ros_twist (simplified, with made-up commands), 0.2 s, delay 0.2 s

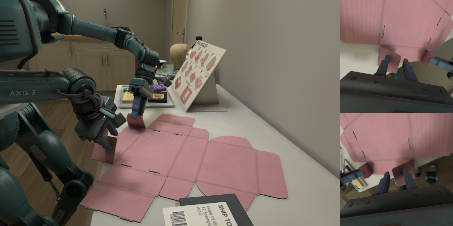R 426 -112 861, 9 49 -87, -13 -86 -50, 36. L 452 61 860, -7 -49 -87, -12 -86 50, 36. Base. Camera 667 -641 1179, -13 91 -39, 99 16 3

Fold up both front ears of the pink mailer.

right_twist: {linear: {x: -0.013, y: -0.015, z: -0.032}, angular: {x: -0.61, y: -0.84, z: -0.26}}
right_gripper: {position: 0.027}
left_twist: {linear: {x: -0.002, y: 0.021, z: -0.035}, angular: {x: 0.34, y: -0.99, z: 0.26}}
left_gripper: {position: 0.026}
cmd_vel: {linear: {x: 0.000, y: 0.000}, angular: {z: 0.00}}
